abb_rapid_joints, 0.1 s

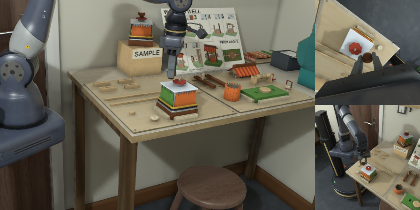R joints 46 29 75 0 76 -163, 386 -336 149, -1 0 -100, -89 -45 0, 28. Torso joints 444. Base. Camera -542 -953 507, 75 53 -39, 60 -79 7
MoveAbsJ [45.8,29.1,75.4,-0.2,75.8,-162.8], vmax, fine, tool0;
g_MoveTo 28.3;
Set_torso [444.0];
Set_base [0.0,0.0,0.0];

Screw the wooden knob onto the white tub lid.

MoveAbsJ [44.2,31.4,71.3,0.0,77.2,-165.3], vmax, fine, tool0;
g_MoveTo 18.9;
